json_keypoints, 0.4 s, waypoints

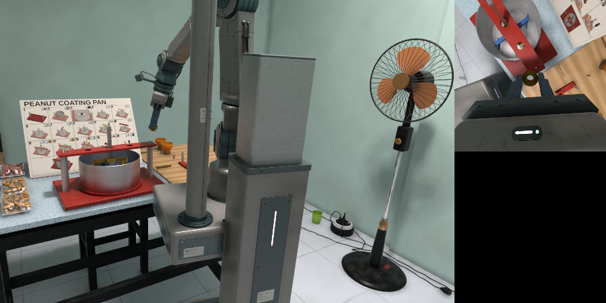R 369 189 226, 7 24 -97, 96 -27 1, 33. Base. Camera -785 360 489, 89 -36 -29, -35 -93 7
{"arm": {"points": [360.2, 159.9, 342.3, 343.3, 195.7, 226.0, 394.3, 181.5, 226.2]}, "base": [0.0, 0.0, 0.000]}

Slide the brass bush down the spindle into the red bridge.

{"arm": {"points": [342.2, 307.4, 402.8, 341.0, 339.5, 286.7, 360.3, 334.1, 286.8]}}
